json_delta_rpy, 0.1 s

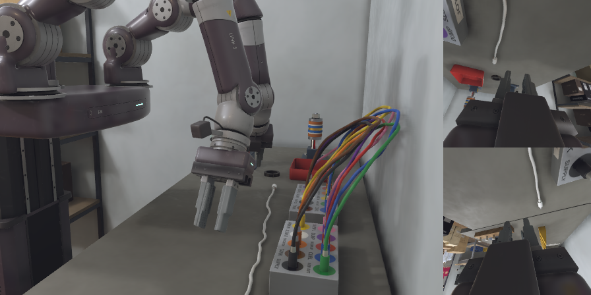R 426 -216 1004, -9 -48 -87, 99 -15 -2, 27. L 394 275 995, -16 51 -84, -97 -26 3, 27. Base. Camera 612 -810 1257, -27 94 -20, 96 27 0

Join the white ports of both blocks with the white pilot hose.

{"right": {"position": {"x": 12.7, "y": -3.2, "z": -5.2}, "rotation": {"roll": -3.2, "pitch": 0.1, "yaw": 2.7}}, "left": {"position": {"x": 10.4, "y": 8.4, "z": -4.5}, "rotation": {"roll": 3.1, "pitch": 0.4, "yaw": -2.2}}}
